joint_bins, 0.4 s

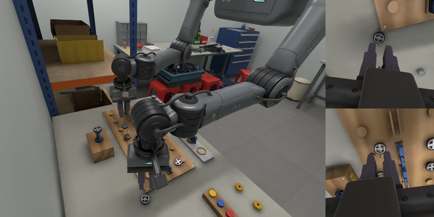R joints 17 -4 -25 77 49 -95 72, 494 -125 69, 0 0 -100, -100 9 0, 16. L joints 23 -1 -2 68 -9 -91 -104, 560 207 71, 0 0 -100, -90 43 0, 16. Torso joints 568. Base. Camera 702 441 481, -49 -69 -53, -84 53 9

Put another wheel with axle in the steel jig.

128 127 130 126 127 130 127 43 128 128 128 126 128 130 128 43 128 128 128 128
